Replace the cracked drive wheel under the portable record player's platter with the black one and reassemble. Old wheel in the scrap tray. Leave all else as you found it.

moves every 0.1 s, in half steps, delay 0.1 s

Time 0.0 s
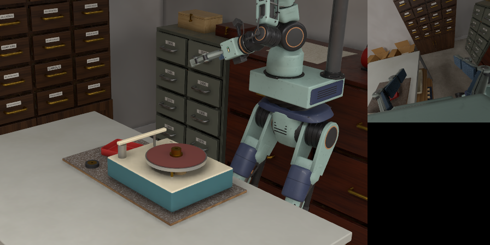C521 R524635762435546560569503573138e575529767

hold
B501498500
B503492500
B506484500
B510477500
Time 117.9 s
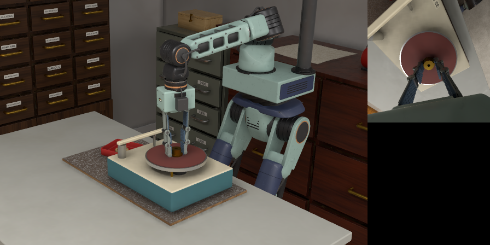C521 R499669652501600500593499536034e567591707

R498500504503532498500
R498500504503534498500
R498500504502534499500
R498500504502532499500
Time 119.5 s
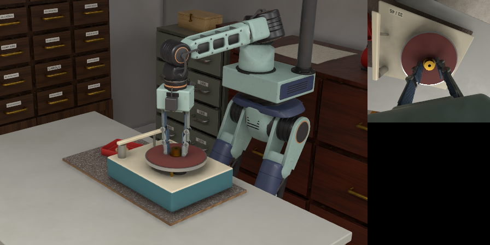C521 R499669653501600499597499474046e568593706

R502500499502498499500
R502496499502492499500
R500494500500486500500e502504499
R502492499500476500500
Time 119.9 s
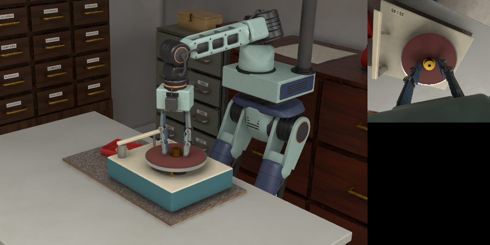C521 R499669653502600500598498478050e567593706

R502494499500466500500
R500496500500466500500
R500498500500466500500
R500500500497438500500
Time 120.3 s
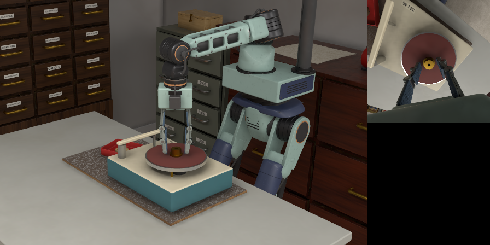C521 R499668653502600501600498505050e567592706

R500500500497408500500
R500500500500394500500
R502500499500390500500
R500500500498388501500
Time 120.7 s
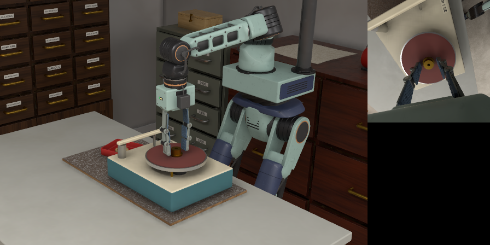C521 R499668653501600502570498571050e566590707

R500498500498386501500
R500498500498388501500
R500500500500390500500
R500500500500390500500
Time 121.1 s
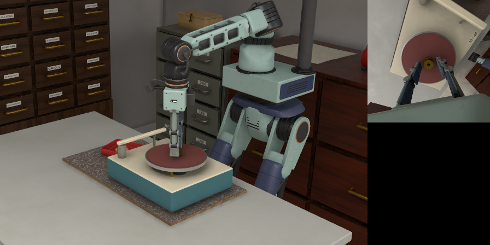C521 R499668653500600502494498600050e566586708

R500500500498388501500
R500500500498388501500
R502498499498390501500
R500500500500388500500
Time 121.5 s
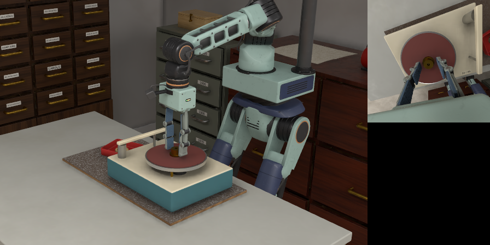C521 R499668653498600501422498562050e565582710

R500500500500388500500
R500500500500388500500
R502500499497388500500
R502500499497390500500
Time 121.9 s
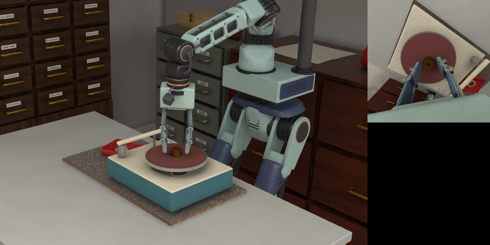C521 R499668652498600500400498494050e563579711

R500498500498388501500e489484509
R500498500500390500500
R500500500500392500500
R500500500500422500500
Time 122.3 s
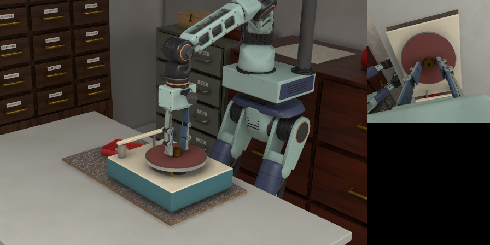C521 R499668652499600499445498417050e559575714

R500500500500458500500
R502498499500482500500
hold
R500500500
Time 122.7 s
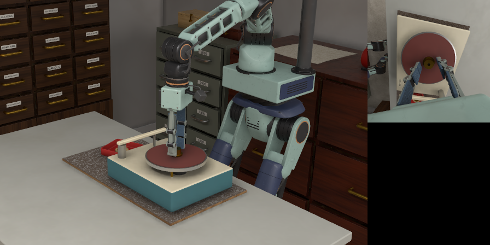C521 R499668653500600499462499407050e558574714

R500500500500500500467
hold
R500500500
hold
hold
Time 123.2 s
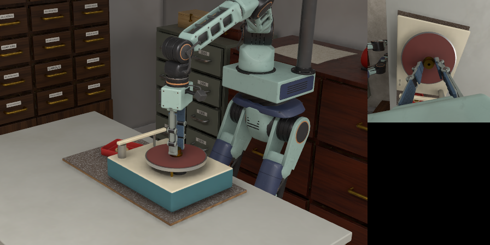C521 R499668653500600499463499407032e558574714

hold
hold
hold
R500500500500516500500
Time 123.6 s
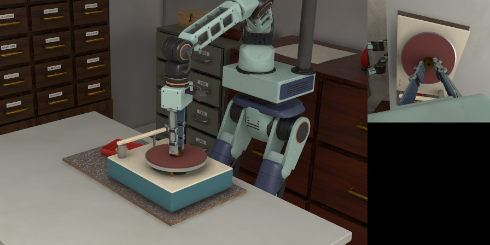C521 R499668652500600499463499407028e558574714

R500500500500530500500
R500500500500534500500
R500500500500532500500
R500500500500534500500
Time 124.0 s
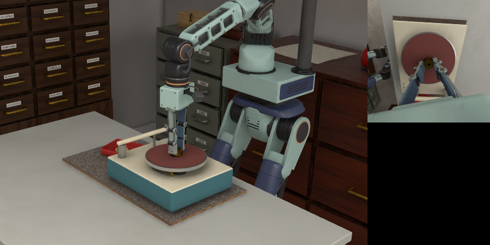C521 R499668652499600499445498417028e560575714

R500500500500534500500
R500500500500534500500
R498500501500534500500
R498500501500534500500
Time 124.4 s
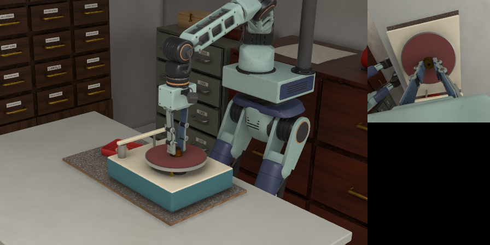C521 R499668652499600499425498433028e561576713

R498500501500534500500
R498500501500534500500
R498502501502534499500
R498502501502534499500
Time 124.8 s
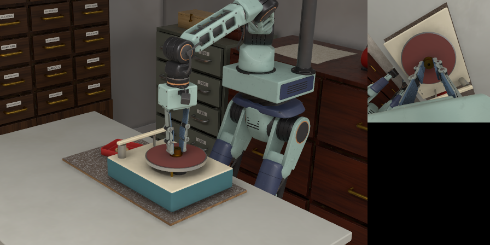C521 R499667652498600499413498451028e562577713

R500502503500534500500
R500500503500534500500
R500502503503534500500
R500502503503534500500
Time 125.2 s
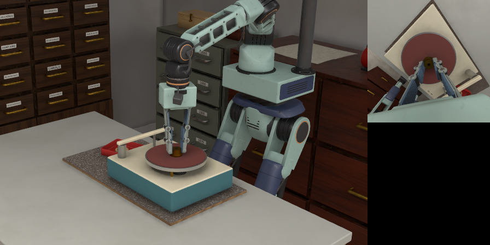C521 R499667652498600499402498479028e563578712

R500502503502532499500
R500502503500534500500
R500502503500532500500
R500502503502534499500
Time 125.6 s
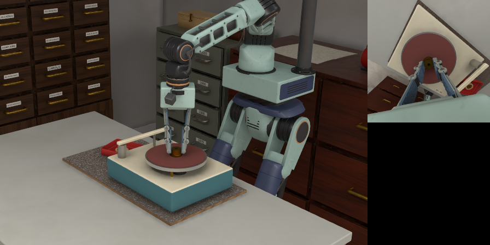C521 R499667652498600499400498500028e563579711

R500502503502534499500
R500502503502534499500
R500502503500534500500
R500502503503532500500
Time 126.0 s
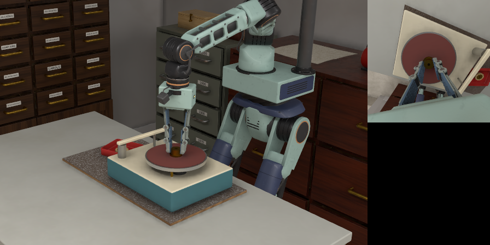C521 R499667652499600500404499529028e564581711

R500502503503532500500
R498502501500534500500
R500502503500534500500
R500502503500534500500
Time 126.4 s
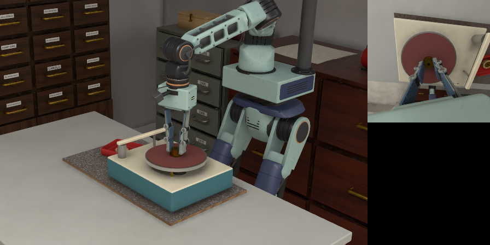C521 R499667652499600501414498551027e565582710

R500502503500534500500
R500500500500498500500
hold
hold
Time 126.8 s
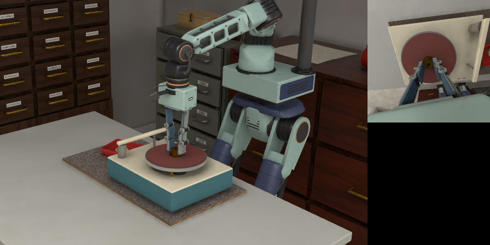C521 R499668652499600500419499559027e565582710

hold
hold
R500500500500496500522
hold
R500500500500498500500
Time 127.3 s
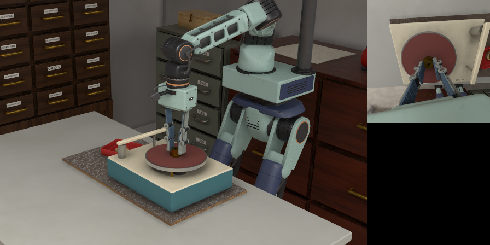C521 R499668652499600500418499558034e565582710

hold
hold
hold
R500488500
R500472500
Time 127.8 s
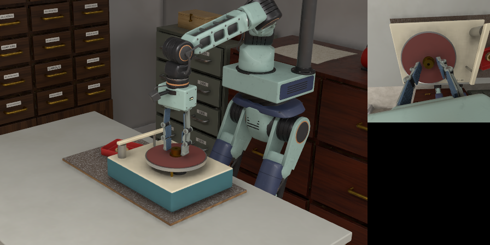C521 R499667652499600500418499557049e565582710

R500454500497500502500
R501444502491500505500
R509428515483500508500
R518424534479500512500
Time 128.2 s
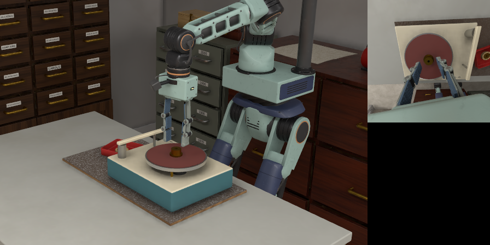C521 R499659653497600497418499557049e567576712

R531432557475500514500
R537450575475500514500
R537462580477500513500
R535470574480500510500
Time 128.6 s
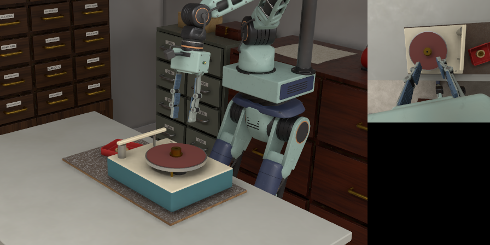C521 R505645663488597479418502557049e584555727

R526480556486502508500e538450572
R517488535494502505500
R508496514498500501500
hold
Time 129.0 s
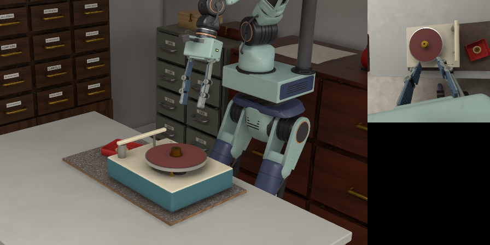C521 R511640676482593467418504557049e593542743

hold
hold
hold
hold
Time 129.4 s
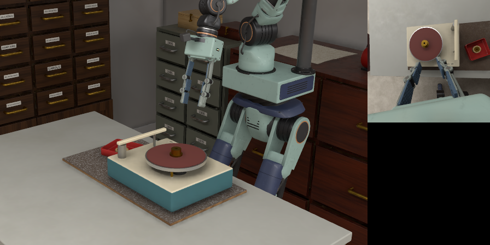C521 R512640676482593467418504557049e593542744

hold
hold
hold
hold
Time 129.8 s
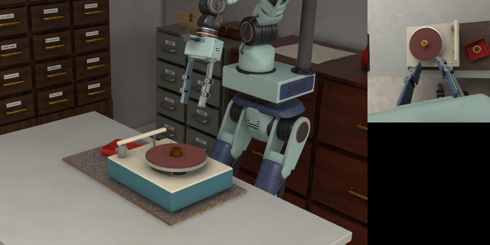C521 R512640676482593467418504557049e593542744

hold
hold
hold
hold
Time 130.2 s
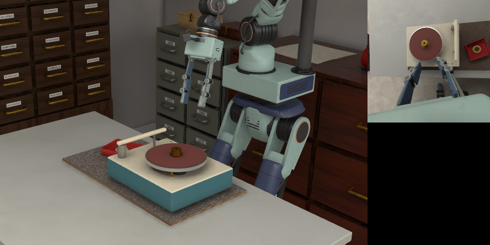C521 R512640676482593467418504557049e593542744

done
